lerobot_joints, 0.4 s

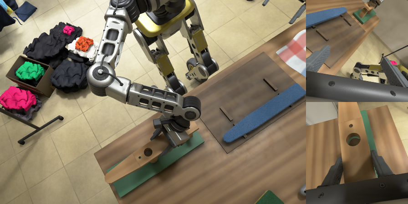R joints 96 49 -109 92 -117 106 134, 473 -408 125, -3 -68 -73, -100 5 0, 58. L joints 2 58 16 116 -60 82 -29, 361 242 214, 17 -87 -46, -87 -35 35, 110. Torso joints 368. Base. Camera 705 -429 998, -40 11 -91, 57 81 -16
{"right_j1.pos": 96.5, "right_j2.pos": 49.4, "right_j3.pos": -109.3, "right_j4.pos": 92.1, "right_j5.pos": -116.8, "right_j6.pos": 106.2, "right_j7.pos": 134.0, "right_grip.pos": 52, "left_j1.pos": 1.8, "left_j2.pos": 58.2, "left_j3.pos": 16.2, "left_j4.pos": 116.5, "left_j5.pos": -60.5, "left_j6.pos": 82.0, "left_j7.pos": -28.9, "left_grip.pos": 100, "t1.pos": 368.0, "forward.pos": 0.0, "left.pos": 0.0, "turn_left.pos": 0.0}

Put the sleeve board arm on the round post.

{"right_j1.pos": 95.9, "right_j2.pos": 49.3, "right_j3.pos": -109.4, "right_j4.pos": 91.9, "right_j5.pos": -117.1, "right_j6.pos": 105.9, "right_j7.pos": 134.3, "right_grip.pos": 43, "left_j1.pos": 1.7, "left_j2.pos": 58.2, "left_j3.pos": 16.3, "left_j4.pos": 116.5, "left_j5.pos": -60.5, "left_j6.pos": 82.1, "left_j7.pos": -29.0, "left_grip.pos": 100, "t1.pos": 368.3, "forward.pos": -0.1, "left.pos": -0.1, "turn_left.pos": 0.0}
